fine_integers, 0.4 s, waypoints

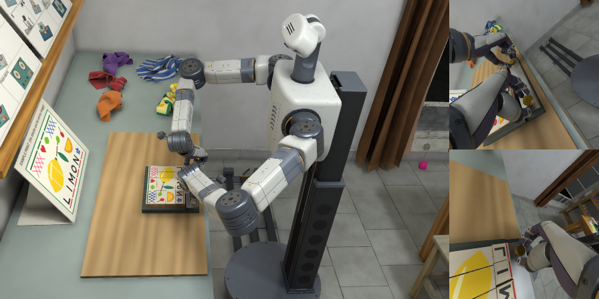R 394 -84 860, -1 0 -100, -63 -78 0, 27, tips 15 26 124, 24 68 125, 6 68 125, -10 40 65, -22 38 59. L 395 87 858, 0 1 -100, 4 100 1, 26, tips 14 -26 124, 24 -67 125, 6 -68 126, -10 -40 66, -21 -39 59. Base. Camera 471 1316 2029, -11 -79 -61, -99 8 7
39379,-8393,85959,-29631,10417,136,2656,1542,2633,12427,2356,6803,12497,594,6775,12529,-1009,3977,6539,-2153,3846,5897,39511,8689,85808,585,31401,120,2603,1442,-2639,12396,2438,-6709,12501,609,-6775,12554,-960,-3993,6587,-2148,-3938,5943,0,0,0

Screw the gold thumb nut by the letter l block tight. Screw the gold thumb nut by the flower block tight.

39374,-8345,85354,-31291,2601,9,2644,1557,2631,12429,2354,6810,12495,592,6782,12526,-1011,3990,6612,-2121,3855,5928,39440,8631,85292,-7467,30560,-33,2561,1455,-2627,12399,2429,-6724,12552,603,-6695,12546,-961,-3993,6595,-2109,-3957,5896,-3,8,-2
